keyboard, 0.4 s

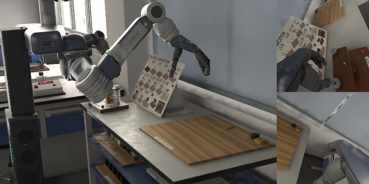R 156 288 1406, 0 100 -1, 99 0 12, 96, tips 15 -12 123, 21 106 124, 4 106 125, -13 107 122, -28 104 102. L -172 475 2357, 1 100 -1, -76 1 65, 33, tips 15 -22 124, 24 -71 125, 6 -71 125, -10 -40 66, -22 -39 60. Base. Camera 651, -1 24 97, 100 5 0

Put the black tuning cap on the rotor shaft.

R> d2 f2 s3 L> d2 r2 s2 x1 B 12 -87 -6.5
